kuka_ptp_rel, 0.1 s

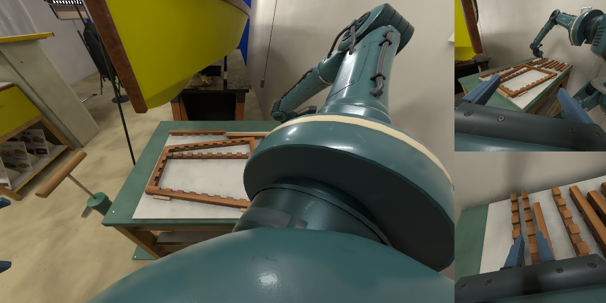R joints -5 114 -53 96 80 -73 -33, 105 -702 76, -62 -46 -64, -60 80 1, 24. L joints 35 28 -18 89 -58 89 -77, 446 97 216, -25 -97 -7, -94 26 -21, 110. Torso joints 341. Base. Head -53 43. Camera 79 -66 493, 44 -58 -69, -80 -60 0

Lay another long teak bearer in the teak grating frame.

R: PTP_REL {A1 -0.26, A2 -0.27, A3 0.06, A4 0.57, A5 -1.49, A6 0.31, A7 2.60}
